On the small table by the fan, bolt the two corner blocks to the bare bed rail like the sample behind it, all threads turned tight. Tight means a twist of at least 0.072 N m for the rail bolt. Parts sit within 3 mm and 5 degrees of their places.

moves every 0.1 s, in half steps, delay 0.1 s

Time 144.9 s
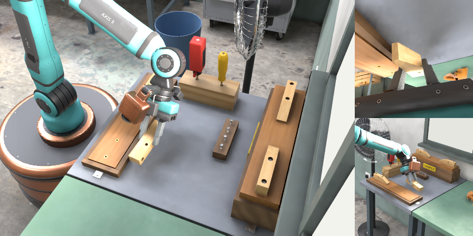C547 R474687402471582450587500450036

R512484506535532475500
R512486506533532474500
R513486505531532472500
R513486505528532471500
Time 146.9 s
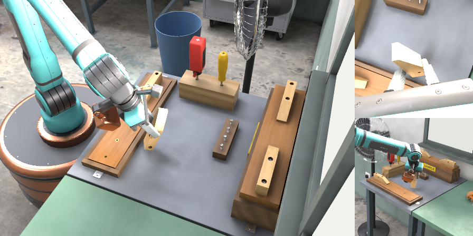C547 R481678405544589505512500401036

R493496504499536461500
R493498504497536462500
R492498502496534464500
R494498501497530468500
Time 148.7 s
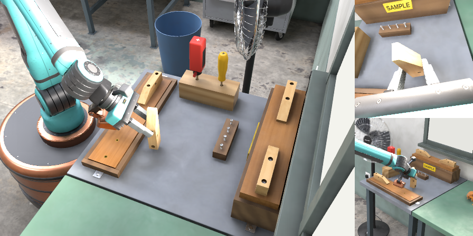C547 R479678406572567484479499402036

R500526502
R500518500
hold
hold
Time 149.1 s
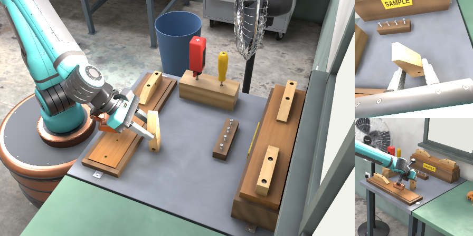C547 R479682406572567484479500402036

hold
R498500502500502500520
hold
hold
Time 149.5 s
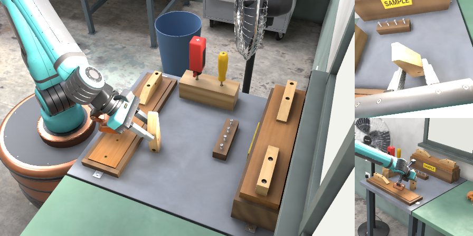C547 R479682406573567484479500402036

hold
R495494503
R479478505
R459460509500498500500
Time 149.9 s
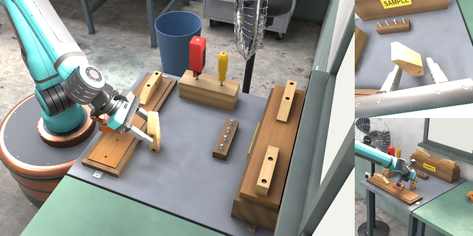C547 R479682406572567483478500402056

R443444511500488500500
R438440508500478500500
R453454501500466500500
R473472492500456500500
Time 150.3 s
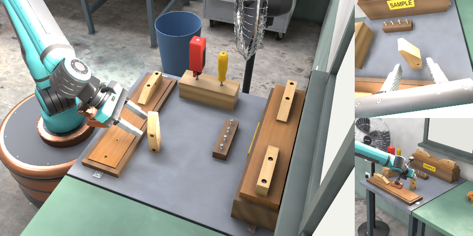C547 R471675407573567488484500401056

R491490488500450498500
R500498484502448498497
R504500483502448498500
R506500482502448498500
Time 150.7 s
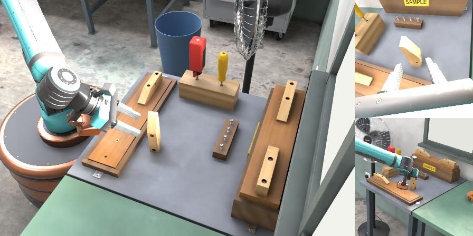C547 R469673405574567507510500401053

R506502482500448498500
R506504482500446498500
R508502482500446498500
R510504481502446500500
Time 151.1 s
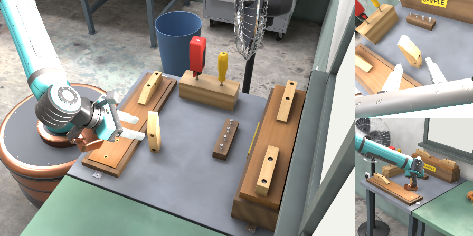C547 R470673402570566528538499407053

R511502483502448500500
R511504483502448500497
R511502485502448498500
R511502487502448498500
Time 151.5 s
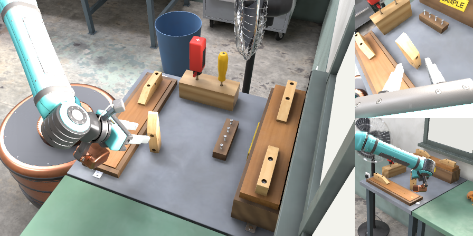C547 R472674399559566547562500422050

R511502487502448498500
R512502491502448500500
R511502493500448500500
R512500497500448500500
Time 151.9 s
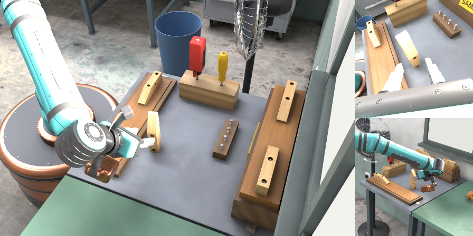C547 R474675397542565563583500445050

R513500501502448500500
R513498505502448500500
R512500506502456500500
R510498506502466500500
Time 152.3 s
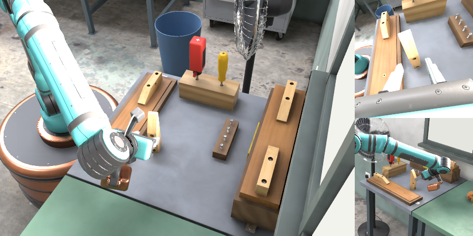C547 R476675397523565573595500470050

R506498507500480500500
R503498505500490500500
hold
hold
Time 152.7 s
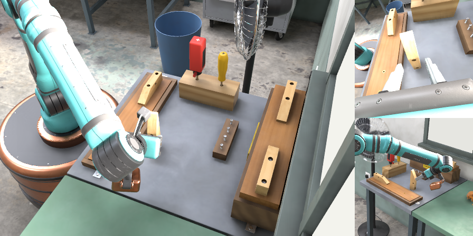C547 R477675397517564575598500478050

R498498502
hold
R499500504
R502510518
R507524531
R510534545
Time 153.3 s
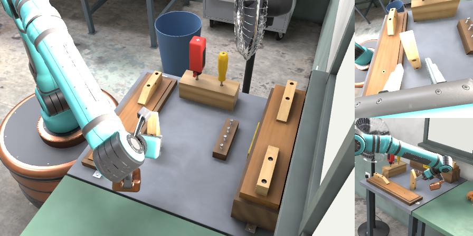C547 R477677399517564575598500478050

R512538551
R511536547
R507528539
R504518526
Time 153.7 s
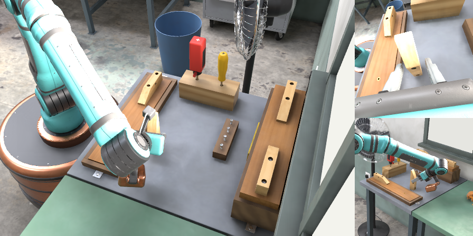C547 R479683406516564575598500478050

hold
hold
hold
hold
R500498502500500500460
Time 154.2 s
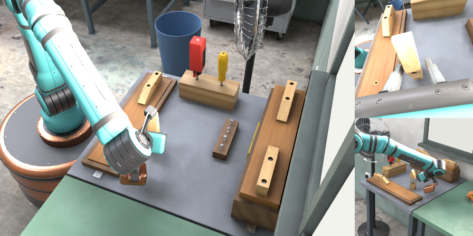C547 R479684407516564575598500478050

R500498502500500500460
R500498502500500500464
hold
R498484502498500500500
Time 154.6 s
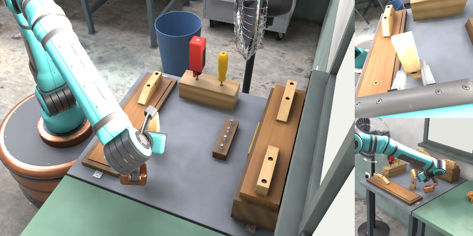C547 R479684407516564575598500478026

R498460502494500501500
R497444503486500503500
R494444501473502506500
R492460500463504508500
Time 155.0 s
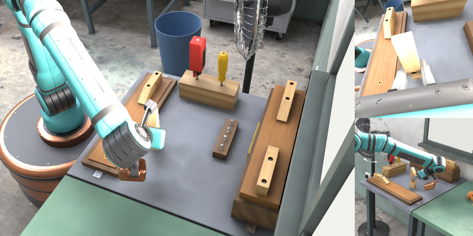C547 R479679407516567572598500478026

R492478500455506508500
R491492498451506511500
R491500498451506511500
R489504498450504514500
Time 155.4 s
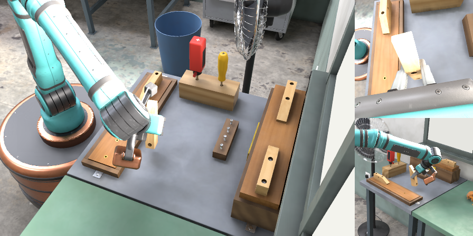C547 R478676407514583555597500476026

R489504498452504513500
R487504499450506514500
R487504499452506513500
R486506501452506513500
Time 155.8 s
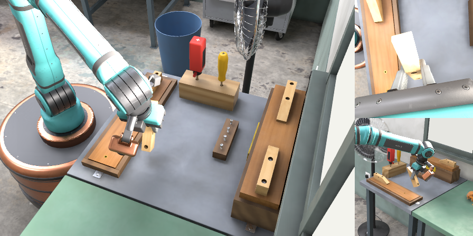C547 R476677406508595531596501473026

R486506501452506513500
R484506502450506514500
R484504500450506516500
R484504500452506515500
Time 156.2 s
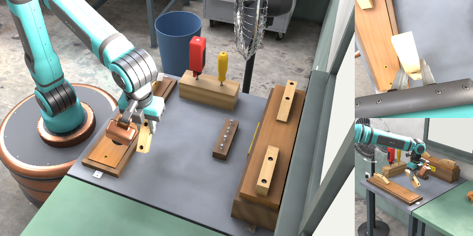C547 R473679406500600502595500469026

R484502500452506515500
R484502502453506517500
R484500502453506517500
R484500502453506517500
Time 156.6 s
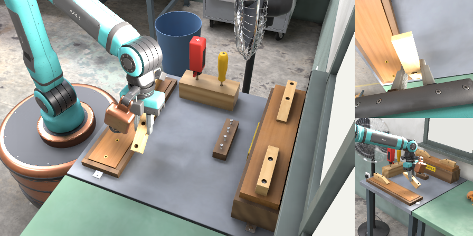C547 R471680406492598480594500466027

R484500502453506517500
R484500502453506517500
R484500502455506519500
R484498502458504516500
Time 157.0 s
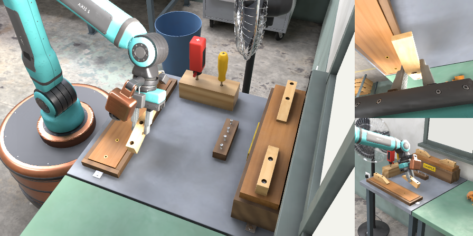C547 R469680406482588456593500463027

R486498503466504514500
R490496502476502510500
hold
hold
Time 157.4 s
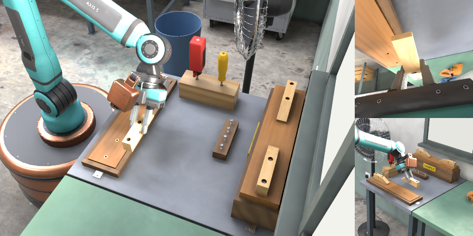C547 R467680406475578442592500461027

hold
hold
R478504501
R455512500
R422522501
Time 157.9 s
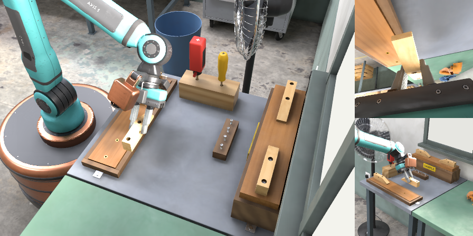C547 R467680406475577441592500461027

R403530500
R406536501
R422538499
R451536501
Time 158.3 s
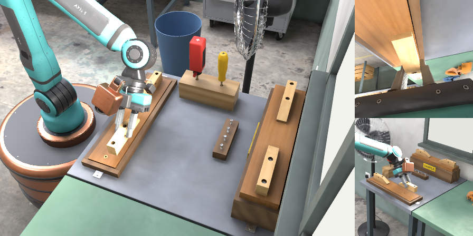C547 R454685406475577441592500461027

R474530502
R490520502
hold
hold
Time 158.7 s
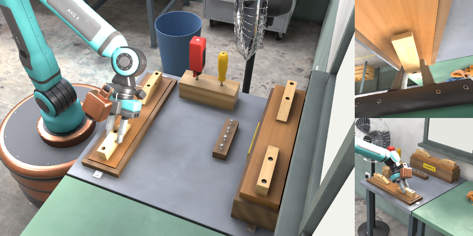C547 R448690406475577441592500461027

hold
R498498500
hold
R498498498
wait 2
R498498500500500500517
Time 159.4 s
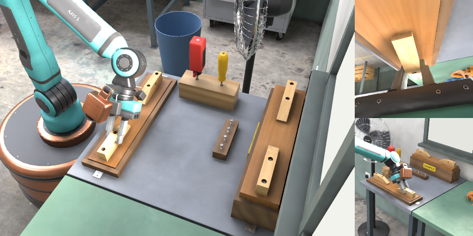C547 R448690405475577441592500461027

hold
hold
hold
R498494502
R502474508
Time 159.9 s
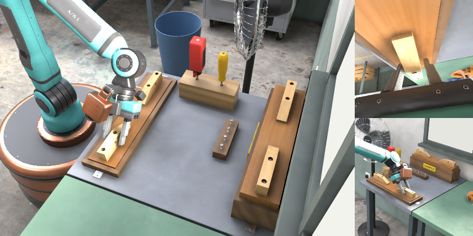C547 R448691405475577441592500461044

R507448513500498500500
R525430513500488498500
R548426512502478498497
R569444505503466497500
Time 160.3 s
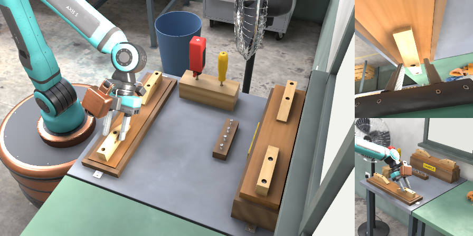C547 R450684407477577440593500464044

R582466498506458499495
R588486492506452499500
R590496490506450499497
R592498491506450499500
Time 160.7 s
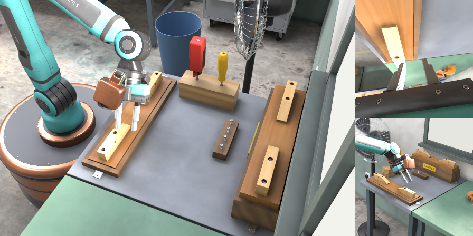C547 R460678407488578439598501481038

R592500491506450499497
R594500491506450499500
R594502491506450499497
R597502492506450499500
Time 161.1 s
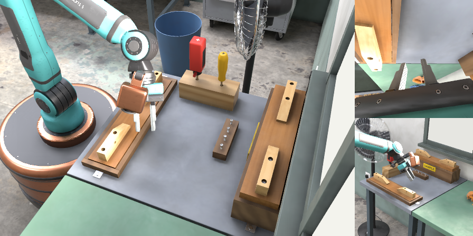C547 R475679405504580441600501508032

R597502492504448499496
R597502492504448501500
R595500493504448501497
R595502493504450501500
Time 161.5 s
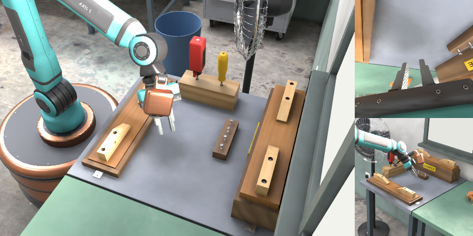C547 R492679403521582447593501538022

R595500493504450501500
R593502493504450501500
R593500493504450501500
R591500494504450501500
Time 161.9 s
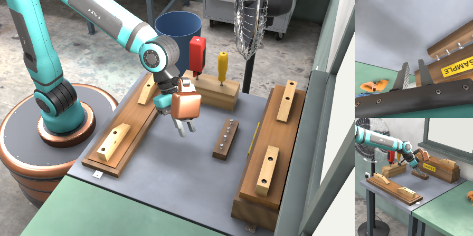C547 R505680402531584455581501558022

R587500494504452501500
R575498495502460502500
R559498497502468502500
R535498500
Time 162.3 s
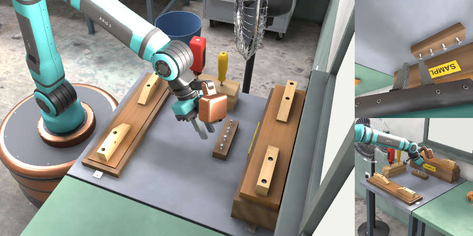C547 R519680401540585467564500577022

hold
hold
R500496502
hold
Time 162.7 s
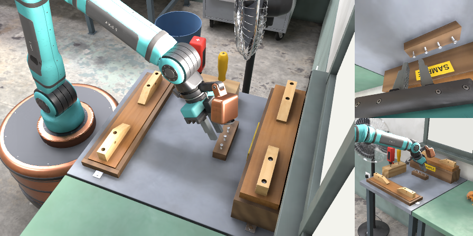C547 R523680401542586470557500582022

hold
R507512496
R515526493
R522538489
R522540487
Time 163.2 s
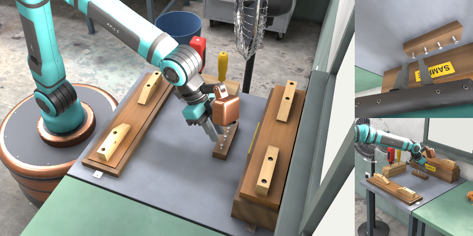C547 R525682400542586470557500582022

R518534490
R512524491
R509514496
hold
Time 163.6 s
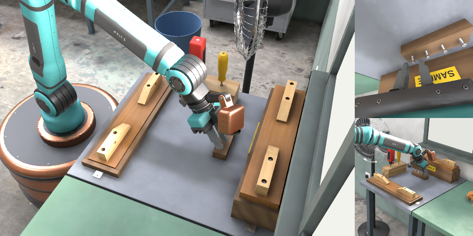C547 R528688399542586471557500582022

R502502500
hold
R498498500
hold
R498496500500500500478
hold
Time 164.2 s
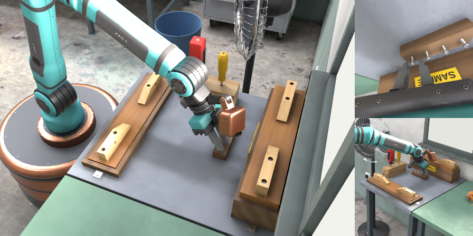C547 R528689398542586470557500582022

R498496498
hold
R498496500
R498482500
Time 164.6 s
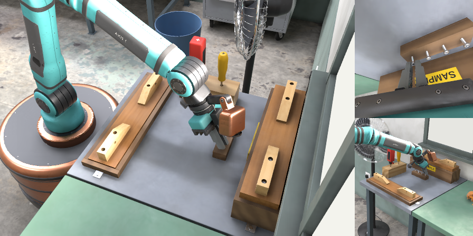C547 R528689398542586471557500582008

R498464500
R498446500
R495436505
R479430525500498500500
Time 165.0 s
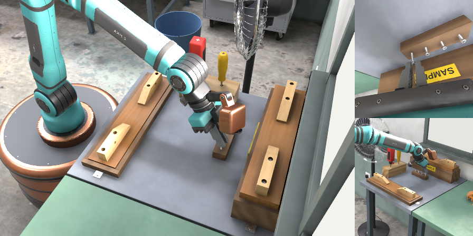C547 R528685398542586470557500582008

R458430551500496500500
R432442579500494500500
R415462602500492500500
R403482613500492500500
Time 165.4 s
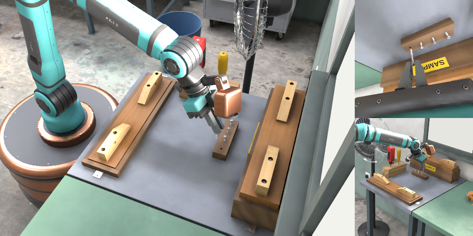C547 R524675404543586471556500583008

R400490617500492500500
R398494620500490500500
R398492620502490502500
R398492620502488502500
